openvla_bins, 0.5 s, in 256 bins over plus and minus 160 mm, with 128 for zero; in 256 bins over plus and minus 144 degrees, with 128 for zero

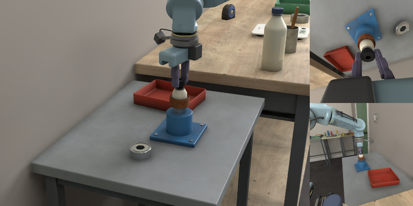R 71 -62 1131, 0 91 41, -61 33 -72, 28. Camera 555, -1 -91 -41

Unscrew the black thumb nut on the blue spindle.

128 128 128 128 128 128 154
